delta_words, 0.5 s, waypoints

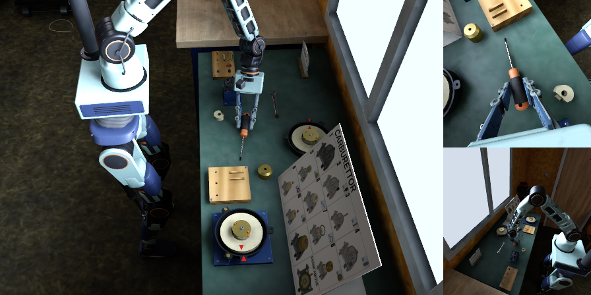R 74 1127 1007, -7 91 -41, -99 0 17, 32. Camera 1160, -1 78 62, 100 1 0

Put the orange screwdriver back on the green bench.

R left 1 tipaway 0 open 14
